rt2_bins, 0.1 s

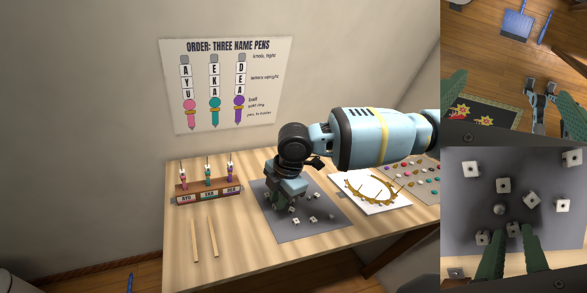R 474 -284 34, -1 0 -100, -100 -8 1, 21. L 489 381 245, 0 0 -100, 0 -100 0, 110. Base. Head -18 36. Camera 222 -27 465, 77 -25 -59, -31 -95 0

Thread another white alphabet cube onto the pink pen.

0 128 128 125 128 128 128 206 128 128 128 128 128 128 0 128 128 128 128 128
